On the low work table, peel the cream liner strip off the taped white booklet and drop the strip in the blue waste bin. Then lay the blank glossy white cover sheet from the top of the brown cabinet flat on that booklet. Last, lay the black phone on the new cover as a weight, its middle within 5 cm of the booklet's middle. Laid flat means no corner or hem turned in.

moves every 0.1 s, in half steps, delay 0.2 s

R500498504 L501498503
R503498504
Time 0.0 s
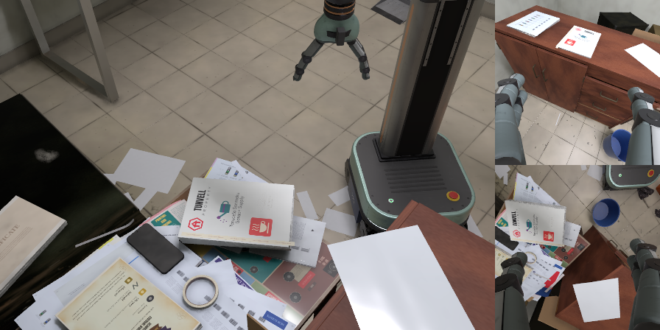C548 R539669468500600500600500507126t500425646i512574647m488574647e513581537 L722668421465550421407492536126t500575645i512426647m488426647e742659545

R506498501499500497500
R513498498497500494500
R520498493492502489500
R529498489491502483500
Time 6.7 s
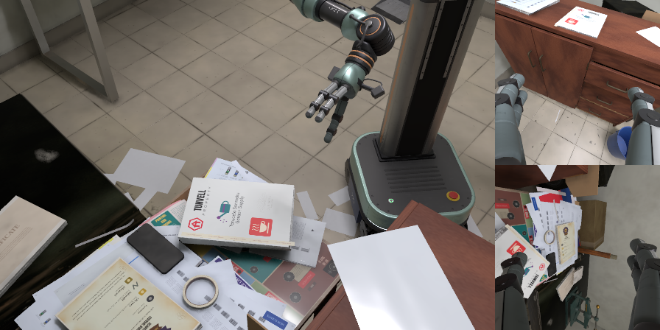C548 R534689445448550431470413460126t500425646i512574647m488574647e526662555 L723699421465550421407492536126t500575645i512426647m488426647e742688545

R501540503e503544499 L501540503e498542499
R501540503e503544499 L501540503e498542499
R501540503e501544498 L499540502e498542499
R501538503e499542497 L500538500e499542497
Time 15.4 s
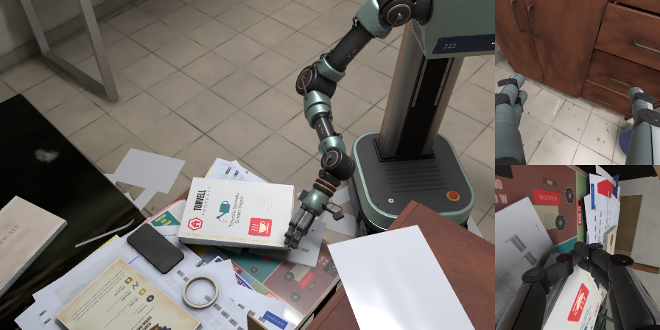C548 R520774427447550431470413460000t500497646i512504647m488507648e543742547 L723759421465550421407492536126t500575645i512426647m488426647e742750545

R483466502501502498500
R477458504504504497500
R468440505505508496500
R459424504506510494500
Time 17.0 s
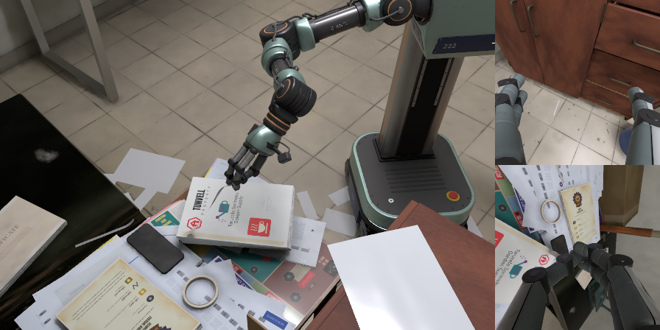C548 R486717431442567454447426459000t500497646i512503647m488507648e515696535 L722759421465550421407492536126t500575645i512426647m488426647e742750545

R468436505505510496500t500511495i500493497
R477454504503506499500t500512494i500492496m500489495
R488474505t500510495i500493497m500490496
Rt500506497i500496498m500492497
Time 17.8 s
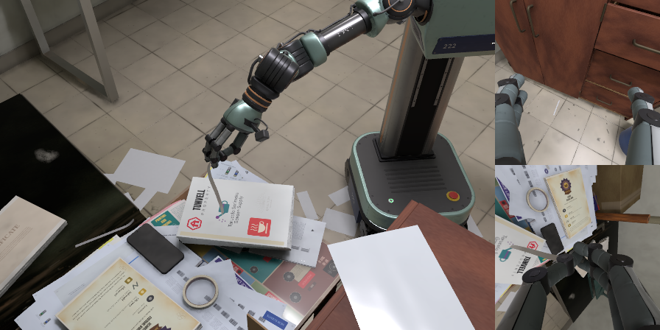C548 R475698432442572462440431461000t500498646i512503646m488506648e521700519 L722759421465550421407492536126t500575645i512426647m488426647e742750545

hold
hold
hold
hold
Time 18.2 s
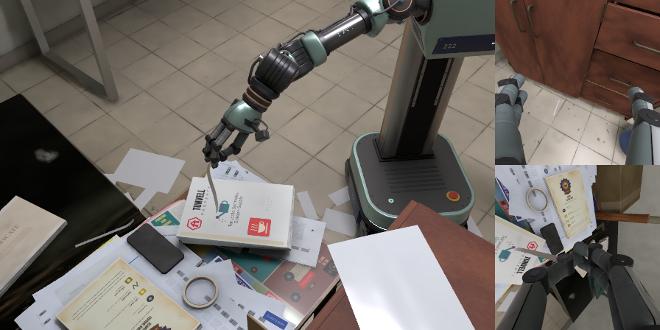C548 R475698432441572462440430461000t500498646i512503646m488506648e521700519 L722759421465550421407492536126t500575645i512426647m488426647e742750545

hold
hold
hold
hold
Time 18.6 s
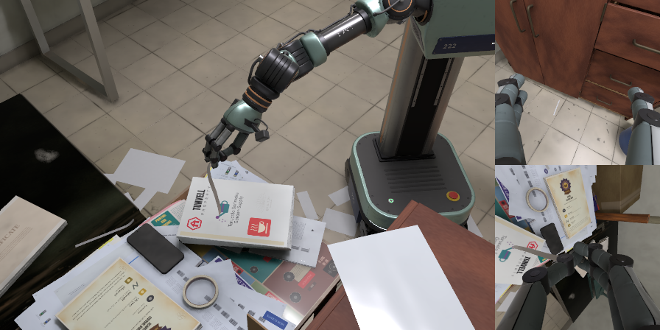C548 R475698432441572462440430461000t500498646i512503646m488506648e521700519 L722759421465550421407492536126t500575645i512426647m488426647e742750545

hold
R526486503501492498500
R553474504501484498500
R579466505501476498500
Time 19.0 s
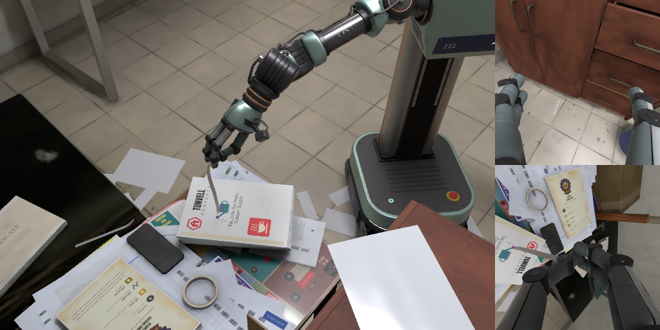C548 R475698432442572462440431460000t500498646i512503646m488506648e521700519 L722759421465550421407492536126t500575645i512426647m488426647e742750545

R599466507504468497500
R612472508504464497500i500495498
R619480509505462496500t500509496i500494498m500491496
R620492510505462496500t500510495i500493497m500490495
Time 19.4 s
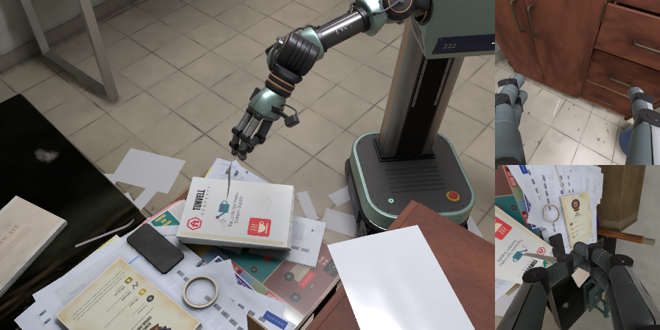C548 R493692432451573453448432448000t500498646i512503646m488506648e519698522 L722759421465550421407492536126t500575645i512426647m488426647e742750545

R620502510505460496500t500511494i500492496m500489495
R618510510505462496500t500512494i500491496m500488495
R617516512506462494500t500513493i500490495m500487494
R618524513506460494500
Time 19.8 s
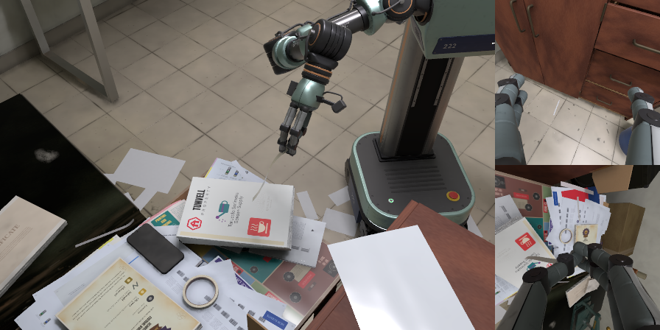C548 R518692434467576444463435434000t500498645i512503646m488506648e518696525 L722759421465550421407492536126t500575645i512426647m488426647e742750545

R616528514506460494500
R615530516504460493500
R614530517502462492500
R613534519502462492500t500511494i500492496m500488494
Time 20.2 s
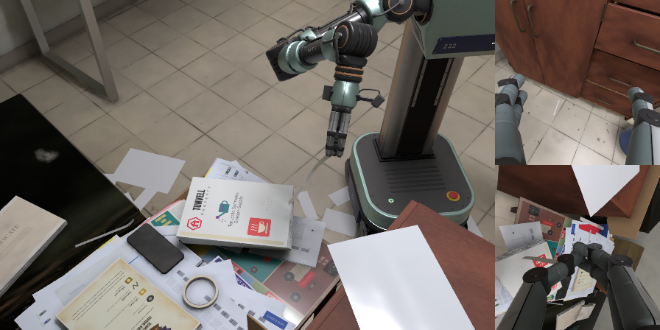C548 R543697436486579440481439423000t500499645i512502646m488506648e519700524 L722759421465550421407492536126t500575645i512426647m488426647e742750545

R612536521502460492500t500510495i500493497m500489495
R611536523500460491500t500509495i500494497m500490495
R610536524500462488500t500506497i500496498m500493496
R606538527500462488500
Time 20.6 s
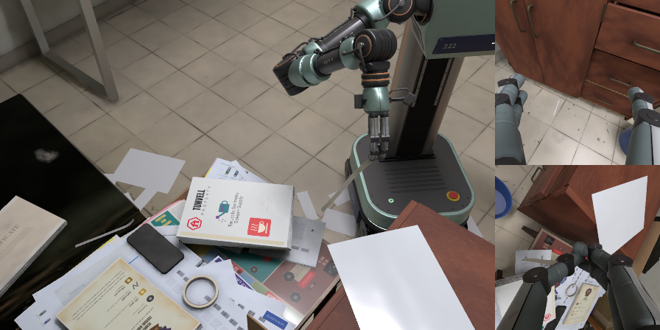C548 R568705440507580440501440420000t500499645i512503646m488506648e525710520 L722759421465550421407492536126t500575645i512426647m488426647e742750545

R605542529498462487500m500493497
R593554531496468486500
R574566532495478484500
R546584532494494483500
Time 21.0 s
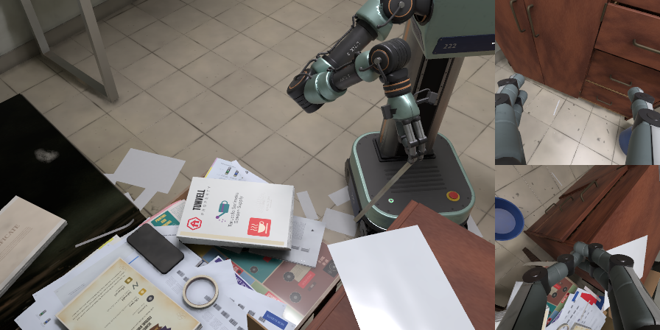C548 R591714445530578444517438423000t500499645i512503647m488506648e534724518 L723759421465550421407492536126t500575645i512426647m488426647e742750545

R522596530491506483500t500508496i500494497m500491496
R512606532491512483500t500509496i500493497m500490496
R512606532491512483500t500510495i500492496m500489495
R512610532492512482500t500507497i500494498m500492497
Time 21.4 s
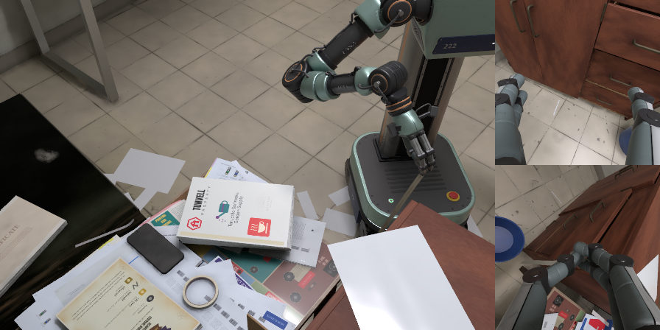C548 R600730451540571442513433427000t500499645i512503646m488506648e532730535 L723759421465550421407492536126t500575645i512426647m488426647e742750545

R512610532492514482500t500506498i500495499m500493497
R511612534491514483500
R511610534491514483500t500506497i500495498
R510606531493512484500m500492497
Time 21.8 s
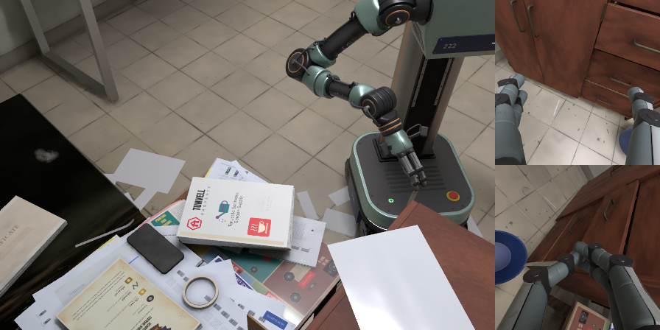C548 R603756458543561433495428431000t500499645i512504647m488506648e536736560 L722759421465550421407492536126t500575645i512426647m488426647e742750545

R510600528493512484500
R508576523494510490500
R505552516495508493500
R502530508
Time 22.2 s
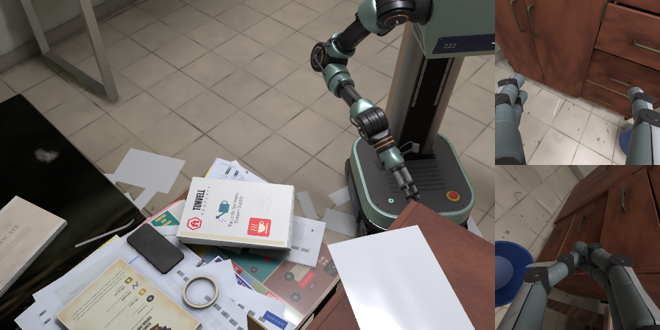C548 R605778464542552426481425437000t500498646i512503647m488505648e557745582 L723759421465550421407492536126t500575645i512426647m488426647e742750545

hold
R501500503501500498500
hold
hold
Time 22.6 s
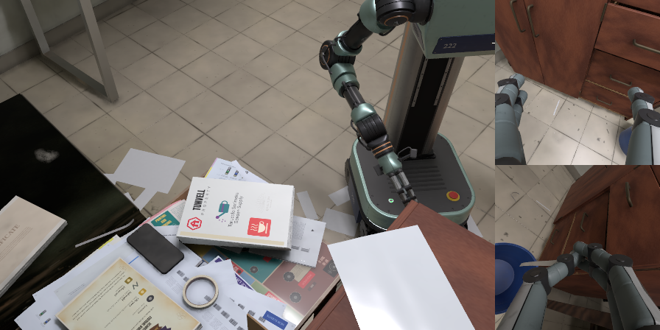C548 R605784465542550424477424439000t500498646i512503647m488505648e564746587 L723759421465550421407492536126t500575645i512426647m488426647e742750545

hold
hold
hold
hold
